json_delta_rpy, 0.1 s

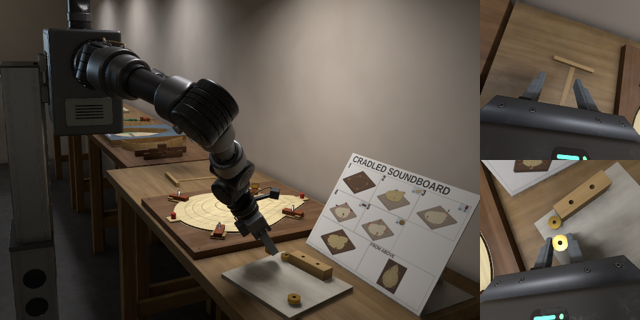R 456 -444 58, 54 -7 -84, -13 -99 0, 27. L 532 401 154, 60 8 -80, 13 -99 0, 56. Base. Camera -91 -1453 593, 39 88 -26, 92 -40 4

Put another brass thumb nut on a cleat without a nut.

{"right": {"position": {"x": -3.3, "y": 14.6, "z": 11.7}, "rotation": {"roll": -0.2, "pitch": 0.2, "yaw": 2.0}, "grip": 0.00}}
